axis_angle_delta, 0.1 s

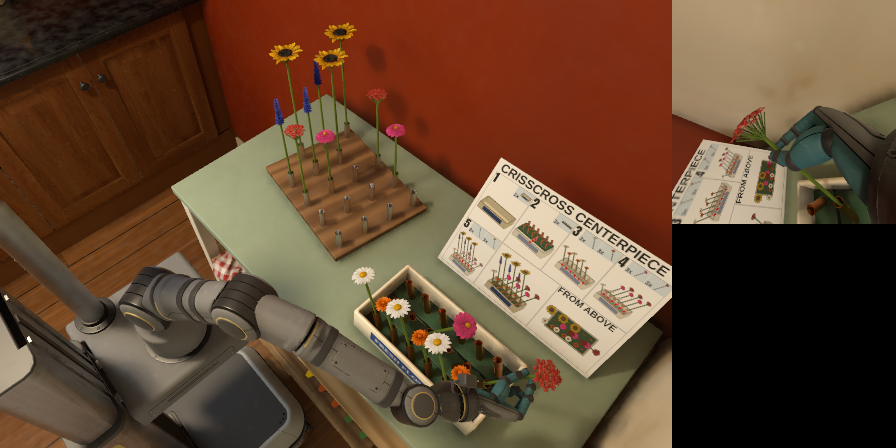R 458 -582 210, 100 1 -5, -1 -93 -37, 0, tips 13 31 104, 13 47 106, 5 37 58. Base. Camera 51 -544 1017, 39 43 -81, 74 -68 -1

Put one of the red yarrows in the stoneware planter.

rotation: -0.29 -0.96 -0.05 0.1; thumb: 0.1 -0.1 0.0; index: 0.0 0.2 0.0; middle: 0.0 0.0 0.1
